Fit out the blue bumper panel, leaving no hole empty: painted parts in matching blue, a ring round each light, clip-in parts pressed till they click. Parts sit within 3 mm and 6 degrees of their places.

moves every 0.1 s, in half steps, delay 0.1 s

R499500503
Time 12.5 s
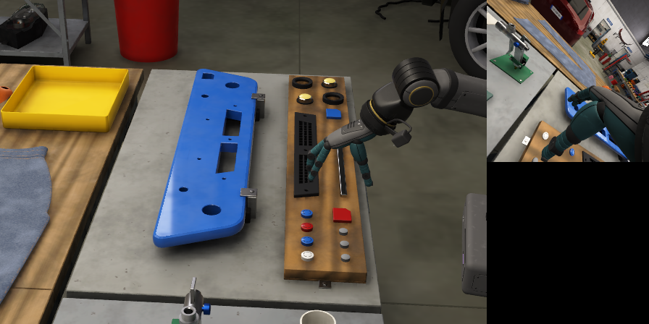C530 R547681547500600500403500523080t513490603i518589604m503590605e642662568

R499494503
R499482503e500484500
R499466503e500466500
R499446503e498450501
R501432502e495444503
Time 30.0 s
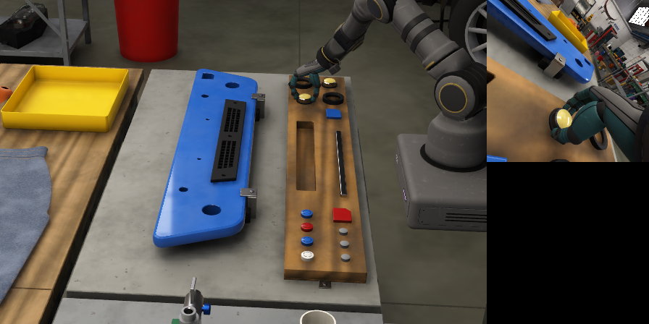C530 R547737746500600500408500539035t513515605i518562605m503563605e584644677

Rt500507499i500498499m500499499
Rt501512498i500495499m500497499
Rt501513498i500493499
R500494500t501513498i500492499m500494499
R500486500
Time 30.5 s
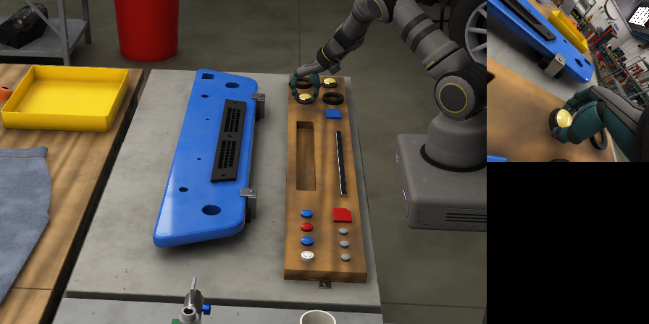C530 R547737746500600500408500539033t513516604i518561605m503563605e584644677

R499466498t500510498i499493499
R499442498t500508499i499495499m501495499
R491420482
R481406456t501510498i500494499
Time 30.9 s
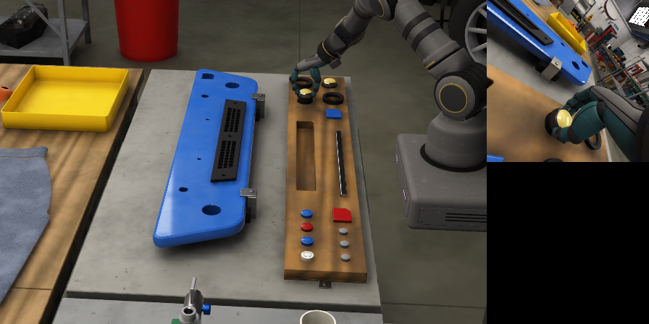C530 R547732746500600500408500539033t513516605i518561605m503562606e585642675

R469416424t501511498m500495498
R457440394t501513497i500493498e514436416
R450468375m500494498e514444416
R447488365
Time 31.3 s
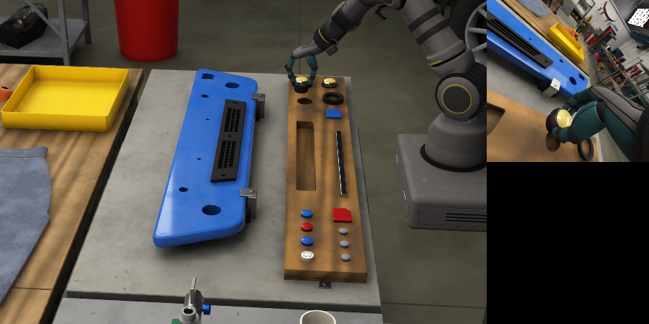C530 R542720734500600500408500539033t513516604i518561605m503562606e587632665

R445496362
R445498362i499493499
R445500362
R445500362
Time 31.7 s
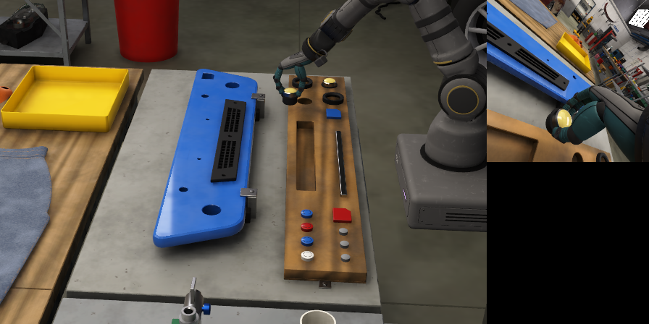C530 R534719713500600500408500539033t513516604i518561605m503562606e591625653

R445500362
R445500362
R445498362498500501500
R445498362
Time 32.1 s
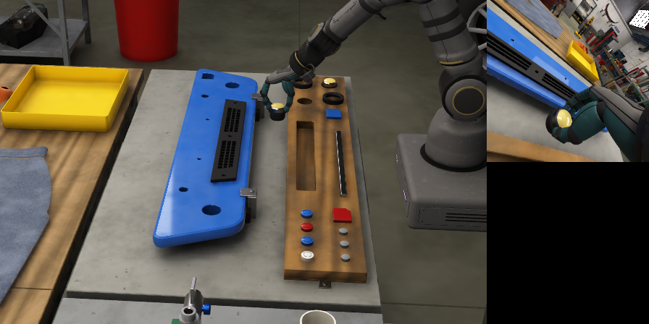C530 R525719691500600500408500539032t513516604i518561605m503562606e594621645

R445498362
R446500364
R446500364
R445498362
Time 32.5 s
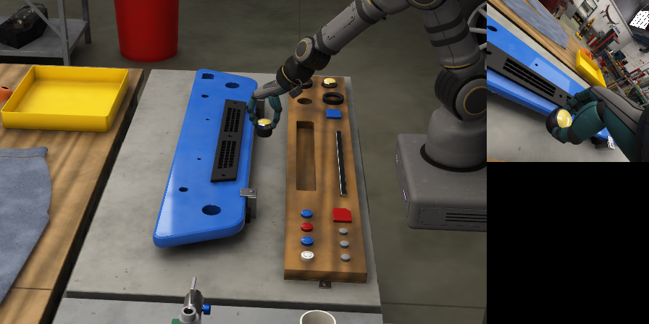C530 R517719669500600500408500539032t513516604i518561605m503562606e594621635

R444498360e488544366
R443496358e493554363
R443496358e499564369
R443496358
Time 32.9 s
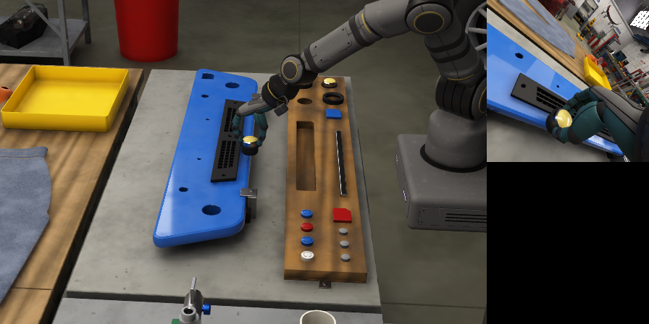C530 R508719648500600500408500540032t513516604i518561605m503562606e592627616

R444498360
R446500361
R446500361
R447500363
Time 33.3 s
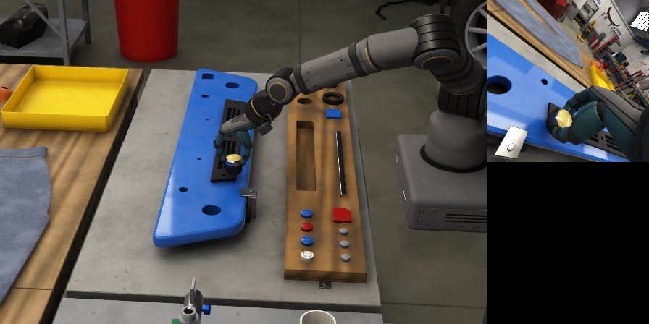C530 R499719625500600500408500539032t513516604i518561605m503562606e592638598

R449504371
R455510386
R465518412
R476524442
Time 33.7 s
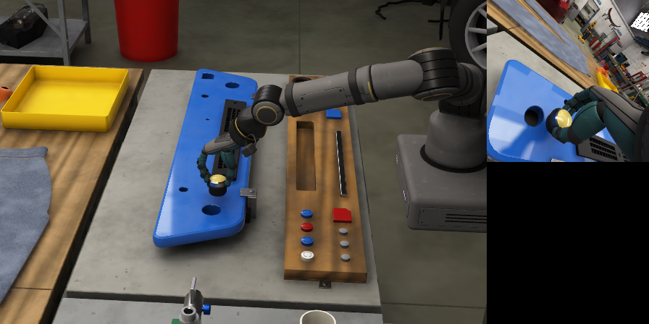C530 R491720605500600500408500540032t513516604i518561605m503562606e591650588

R486522469
R495516487
hold
R500502500
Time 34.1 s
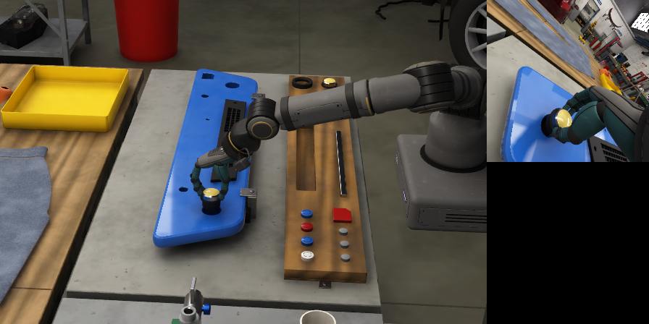C530 R489723599500600500408500539032t513516604i518561605m503562606e590655586

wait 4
R500496504
hold
hold
hold
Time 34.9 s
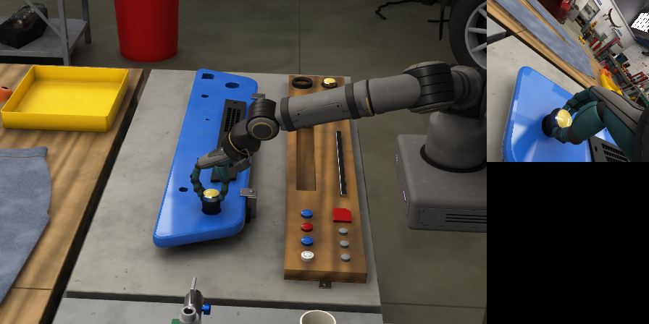C530 R489723599500600500408500539032t513516604i518561605m503562606e590655586

R499498503
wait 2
R501502502
R502506499
R502512499
R500516500
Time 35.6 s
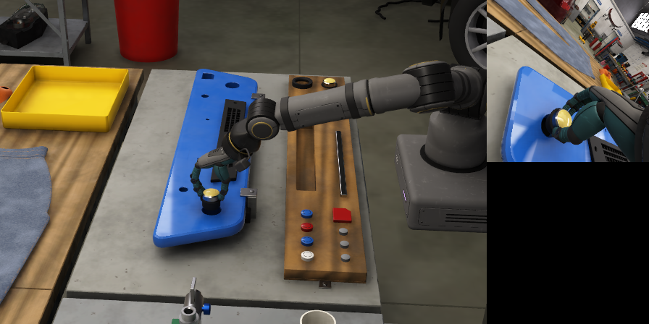C530 R489723599500600500408500539032t513516604i518561605m503562606e590655586

R500520500e497514495
R499524503e496518493
R500526500e496518493
R500526500
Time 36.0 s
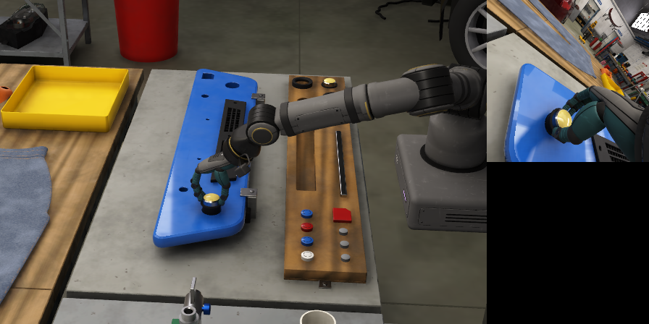C530 R489726599500600500408500539032t513516604i518561605m503562606e589657586

R500518500
hold
hold
hold
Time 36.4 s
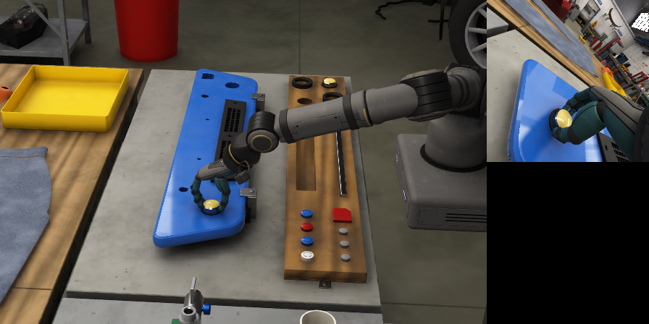C530 R489730599500600500408500539032t513516604i518561605m503562606e589659585

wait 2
Rt501506499i500496499m500496499
R499498503t499500500i500499500m500499500
R499496503t500499500i500501500m500501500
R499492503t500499500i500502500m500502500
R499484503t500498500i500503500m500503500
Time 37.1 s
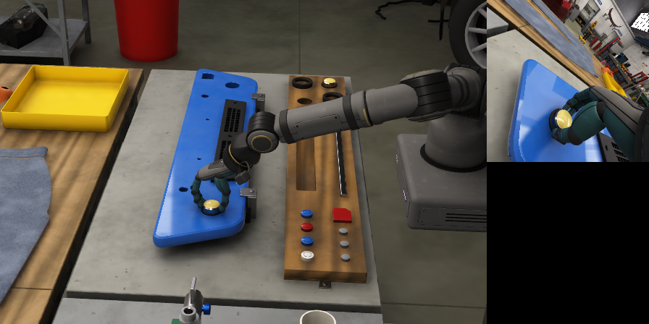C530 R489730599500600500408500539035t512515604i518562605m503562606e589659585

R501476502t500497500i500503500m500504500
R501464502t500496500i500505500m500505500
R501458502m500503500
R501464502
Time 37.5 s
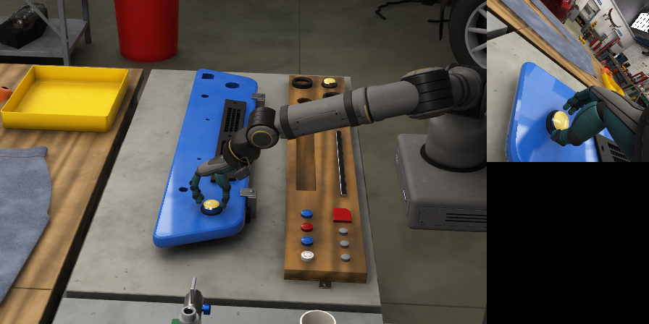C530 R489727599500600500408500539042t512512604i518566605m503567606e589657585

Rm501500500
hold
hold
hold
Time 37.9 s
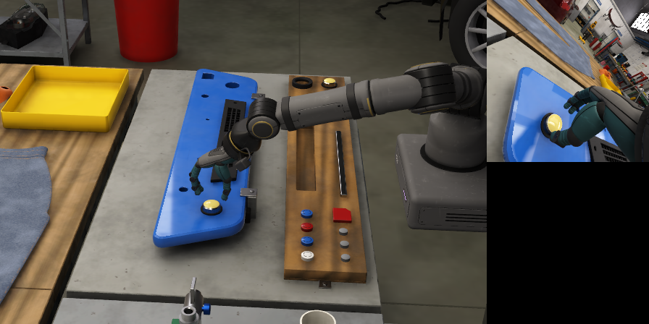C530 R489722599500600500408500539045t512510604i518568605m503568606e590655586

hold
Rt500498501i499503501m500496498
Rt500492501i498510501m500482490
Rt500485500i496516500m501471474
Rt500483498i496516497m501475467
Rt500487498m501489472
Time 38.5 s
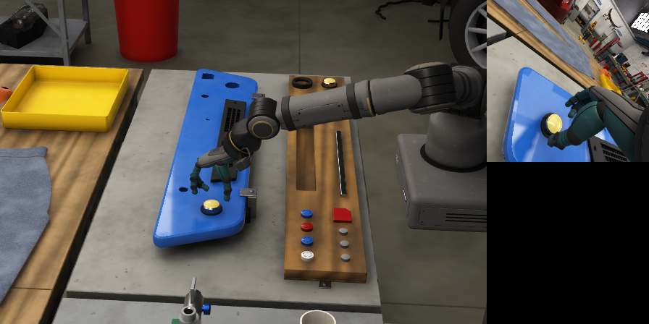C530 R489722599500600500408500539049t512502605i516579606m504549594e590655586

Rt501493498m501497483
hold
Rm500499496
hold
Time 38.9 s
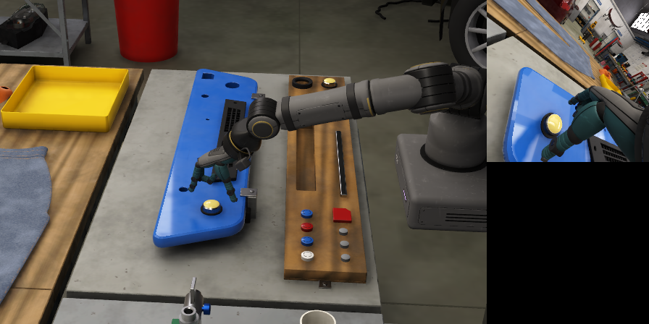C530 R489722599500600500408500539059t513489603i513585605m505537565e590655586

Rt501500500
hold
Rt499499500
Rt499503501i500499500
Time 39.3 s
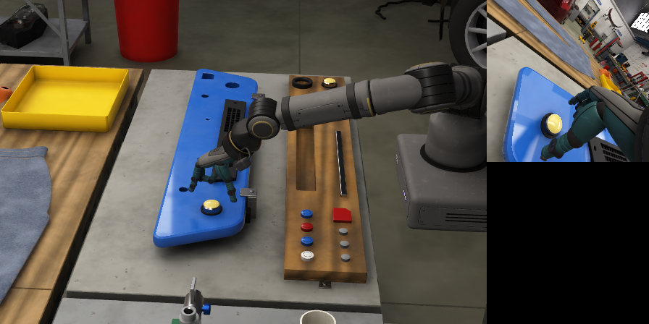C530 R489722599500600500408500539058t514490603i513585605m505537563e590655586

R511500499500496500500t499510499i500494498
R528500492500492500500t500514495i500489491
R552500484500484500500t500514489i500491489
R575502476500478500500t500511488i500491488
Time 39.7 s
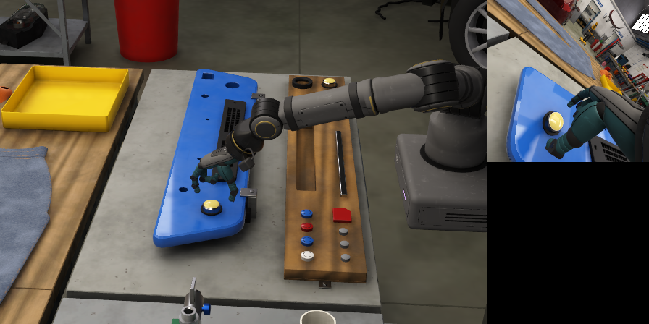C530 R491723598500600500407500537041t513502601i513574601m505537563e591654586

R599504468500470500500t500511492i500491493
R616506463499466498500t500504499i500497499m500500499
R626508460501462497500t500498499i500500499
R631508460501460497500t500502499i500497499e584422539
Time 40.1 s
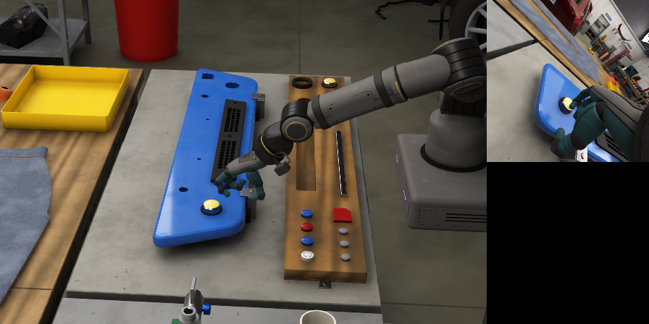C530 R506723593499600500402499522027t513512592i513567593m505537562e602644586

R630514458502460499500t500502498i500499498e575428548
R628520459500460500500i500497500m500500501e563434555
R615534464499464498500t500504499i500498499e535444558
R596546472499468498500t501513497i502487496m500500499e504456554
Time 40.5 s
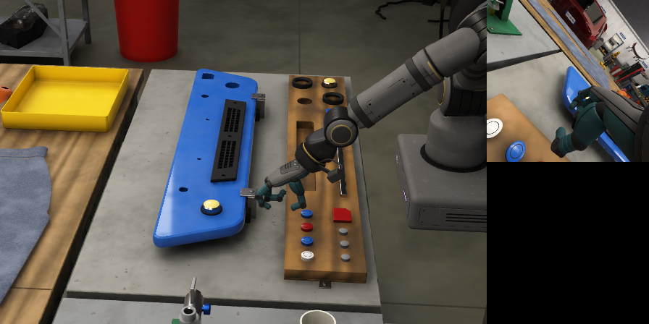C530 R527725586499600500400499500024t513513591i513564591m505537562e614632593

R567552480501478497500t500502500i500499500m501500500e479474541
R537548489t501505499i501494499m500500499e466488525
R518536495t500495501i499505502m500500501e469498510
Re480500504
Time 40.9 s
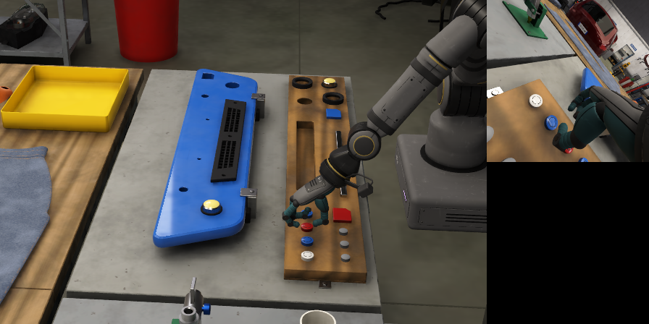C530 R538733583500600500401500488014t514520590i514558590m505537562e613627601

Ri499505501
R499502503498500501500
hold
hold
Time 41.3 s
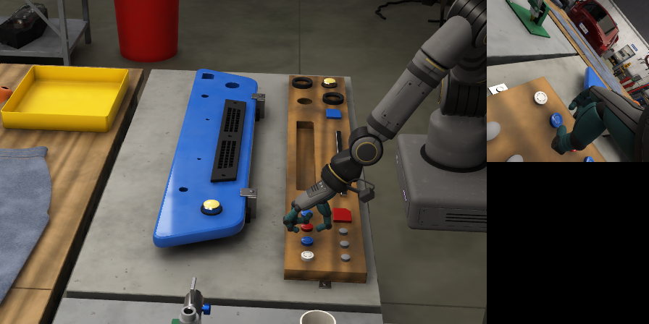C530 R538735582500600500401500488021t513516590i514563591m505537563e611627601

hold
hold
R500506500
R499514498e491508491
R499526498
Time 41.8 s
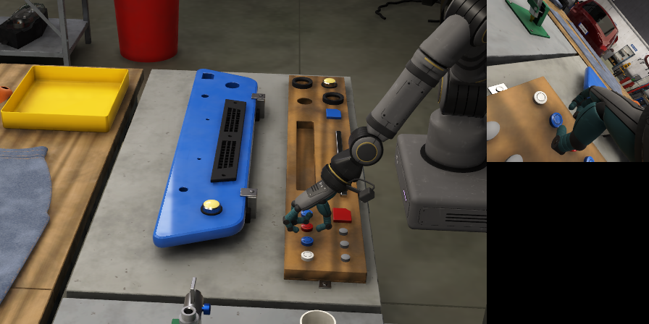C530 R538735582500600500401500488021t513516590i514563591m505537563e610626602

R499534498
R500532500
R498522501
R500512500
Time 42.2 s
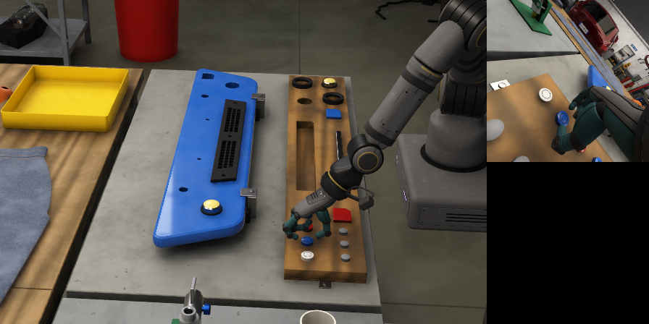C530 R538740582500600500401500488021t513516590i514563591m505537563e606628600

hold
hold
hold
Rt500503500i500497500
Rt501505500i501495500
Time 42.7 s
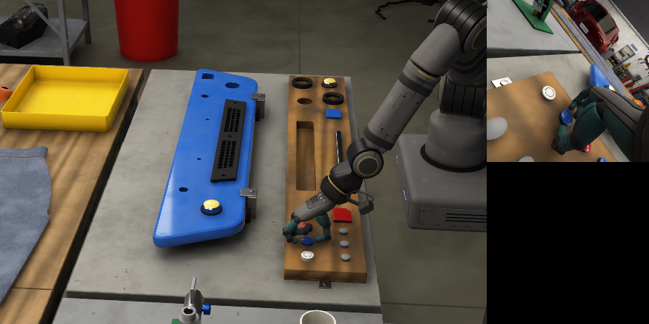C530 R538741582500600500401500488021t513516590i514563591m505537563e605629600

hold
Ri501495500
Rt500502500i500495500
Rt500502500i500495500
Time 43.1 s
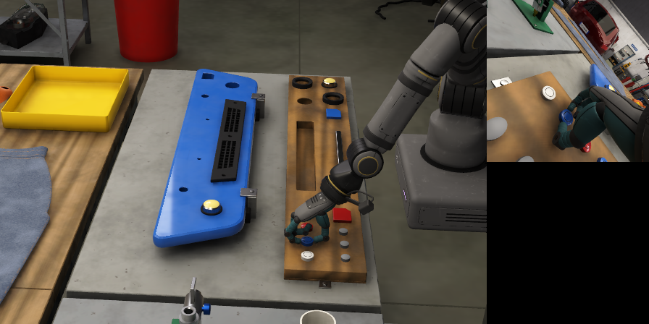C530 R538741582500600500401500488013t514521590i515557591m505537563e605629600

Rt500498500i500499500
R499500503t500501499i500498499m500500498
R499498503t500503498i501497498m500500497
R499490503t500504499
R499476503t501504499i501495498m500500497
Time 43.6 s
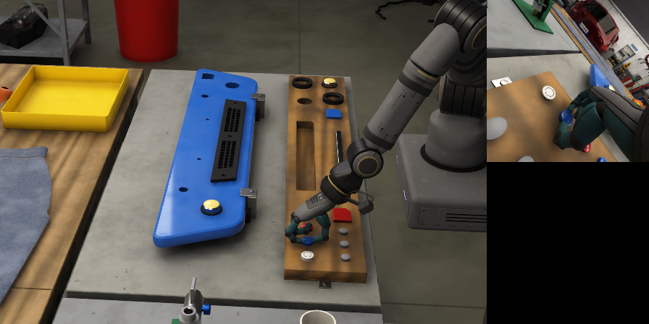C530 R538741582500600500401500488011t514521590i515555591m505537560e605629600

R499452503
R494432506t500504499m500500497
R473412517
R446408531m500500497
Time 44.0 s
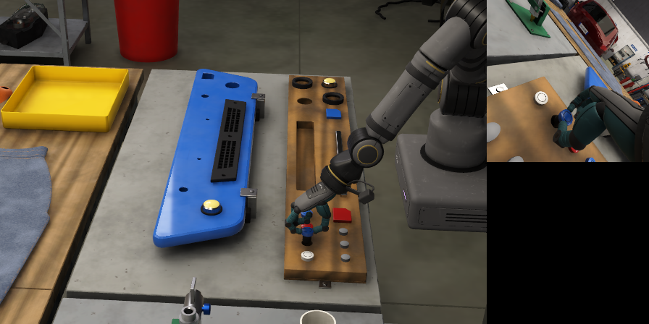C530 R538734582500600500401500488011t515522590i515555591m505537557e610627601

R415426549
R392454566
R378478576m500500498
R372490579
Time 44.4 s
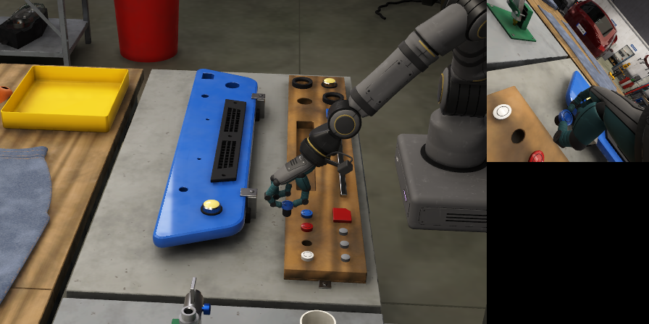C530 R525723589500600500401500488011t515522591i515555591m505537555e611625604

R371494577500500500500e400524533
R371498577m500501499
R371500577
R371500577
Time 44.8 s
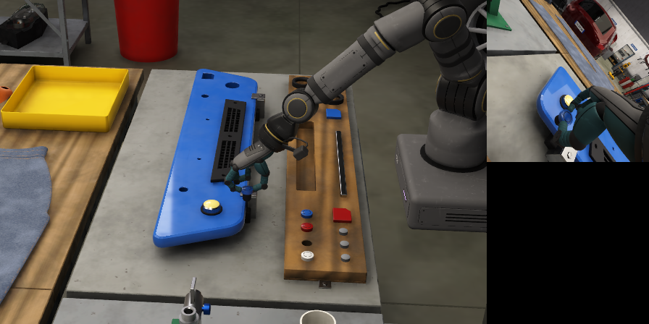C530 R505723601501600500401501488011t515522591i515555591m505537553e595628610

R371500577
R375500576
R387506569
R405512560
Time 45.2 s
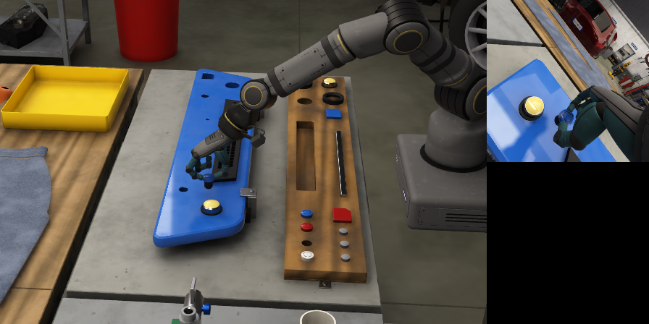C530 R485723613501600500401501488011t515522591i515555591m505538553e580636614

R432520543
R458524527
R478520514
hold
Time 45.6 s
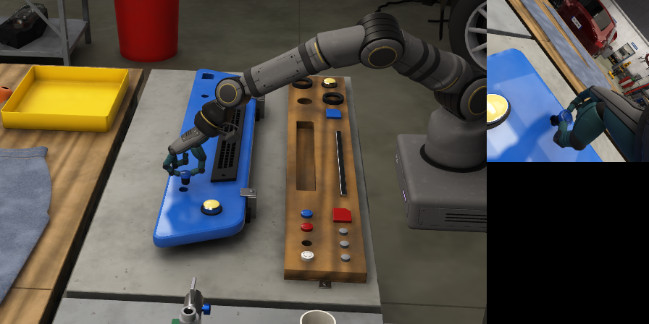C530 R474726620501600500401501488011t515522591i515555591m505538553e570645618

hold
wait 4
R502500499
hold
hold
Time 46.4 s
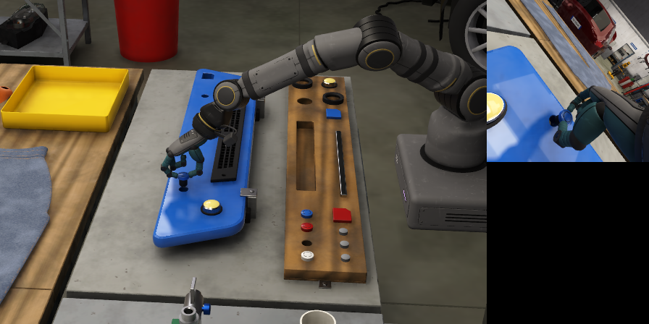C530 R473727620500600500401500488011t515522591i515555591m505538553e569647618

R500498500
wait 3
R500504500
R499510498
R499514498
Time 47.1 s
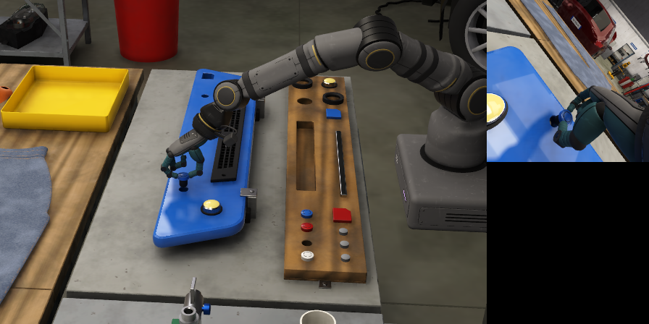C530 R473727620500600500401500488011t515522591i515555591m505538553e569647618

R500518500
R500520500e495512496
R501524502e494512497
R500524500e494514497
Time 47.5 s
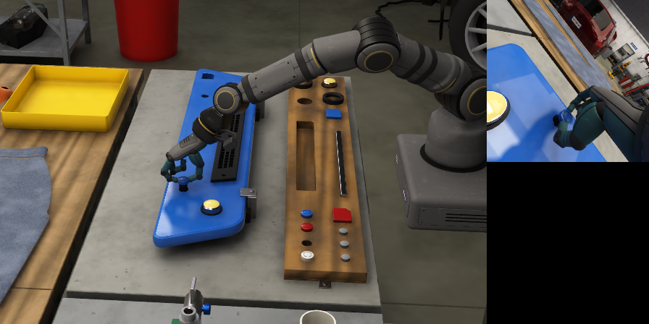C530 R473730619500600500401500488011t515522591i515555591m505538553e568648618

R498524501
R498518501
hold
hold
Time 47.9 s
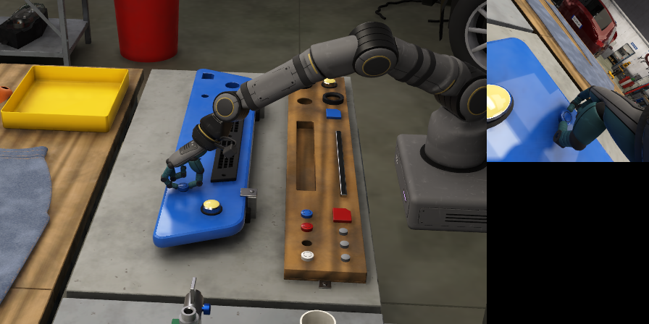C530 R473734619500600500401500488011t515522591i515555591m505538553e567650618

hold
R501502502t500502499i500497499
R501500502t500500501i500499500
R501498502t500499500i500501500
R499494503t500498500i500502500
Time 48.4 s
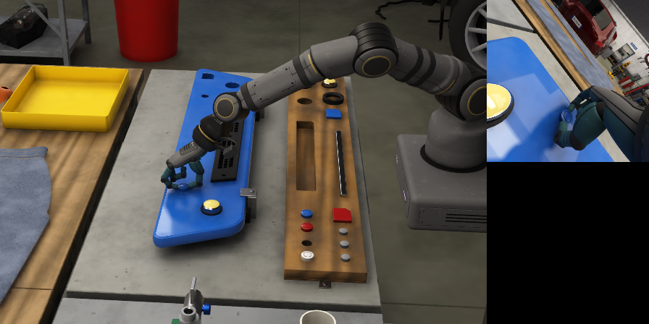C530 R473734619500600500401500488012t515522591i514555591m505538553e567650618

R498486501t500497500i500502500
R496478500t500497500i500503500
R486478499t499497500
R477484499t499499500m500499504
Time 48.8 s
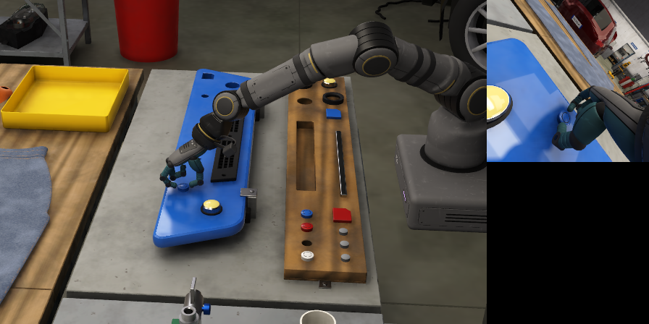C530 R473732619500600500401500488016t515519591i515558591m505538553e568650618

R474496498m500498506
R477504499m500499506
R485514501i499501500m500500505
R492524502m500501504
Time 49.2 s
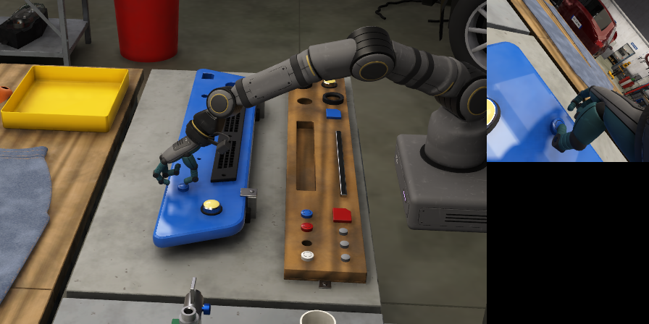C530 R469731619500600500401500488017t514518591i515559591m505536558e566653618

R496532502
R500540500
R500540500t500500501
R498532501
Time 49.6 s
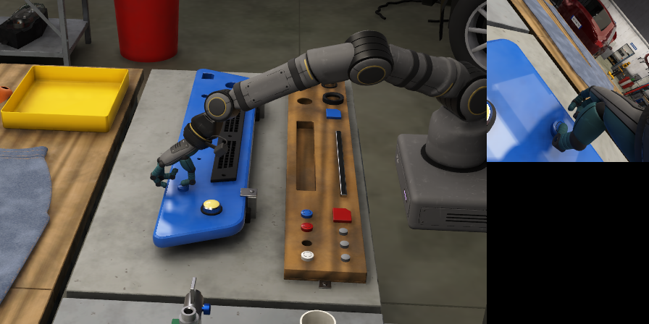C530 R468733619500600500401500488017t514519589i514560591m505537562e565655618

R496506502t501499504
R496482502
R496476502t501498505
Rt501498503
